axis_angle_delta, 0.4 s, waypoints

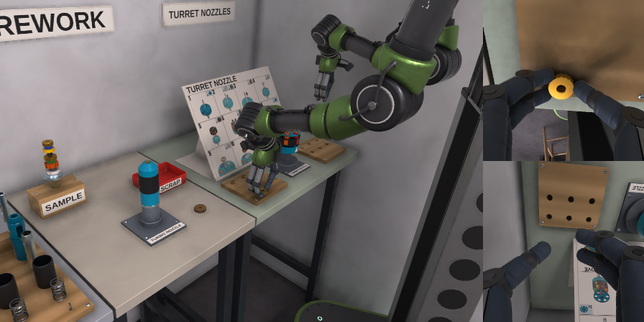R 280 -424 203, 0 0 -100, 27 96 0, 26, tips 0 -22 146, 12 21 147, -12 21 146. L 389 -18 30, 0 0 -100, -43 -90 0, 20, tips 0 19 144, 12 -18 146, -12 -19 146. Base. Camera 220 910 602, 22 -86 -46, -96 -28 6

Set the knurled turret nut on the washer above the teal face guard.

right position: 0.0 0.0 0.0; thumb: 0.0 -0.1 0.0; index: 0.0 0.0 0.1; middle: 0.0 -0.1 0.0
left position: 0.0 -0.1 1.3; gripper: 0.5; thumb: 0.0 -0.3 -0.1; index: 0.0 0.3 -0.1; middle: 0.0 0.4 -0.1
base: 0.0 0.0 0.0
